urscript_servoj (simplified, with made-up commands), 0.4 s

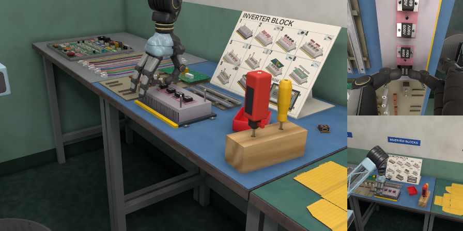R joints 59 47 54 111 -48 50 -154, 635 -195 60, -2 3 -100, -99 10 3, 13, tips 0 -20 158, 30 95 176, 0 17 160, -30 95 176. Torso joints 460. Base. Camera -87 -1140 457, 58 71 -40, 78 -63 0
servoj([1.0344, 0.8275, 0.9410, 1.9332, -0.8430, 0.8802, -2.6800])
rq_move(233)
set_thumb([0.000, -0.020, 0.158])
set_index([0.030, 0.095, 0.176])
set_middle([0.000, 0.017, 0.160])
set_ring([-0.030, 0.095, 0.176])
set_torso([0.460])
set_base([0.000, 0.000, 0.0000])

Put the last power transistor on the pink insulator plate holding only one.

servoj([1.0348, 0.8347, 0.9409, 1.9281, -0.8384, 0.8859, -2.6860])
rq_move(255)
set_thumb([0.000, -0.016, 0.156])
set_middle([0.000, 0.011, 0.157])
set_ring([-0.030, 0.096, 0.176])
set_base([0.000, 0.000, 0.0005])
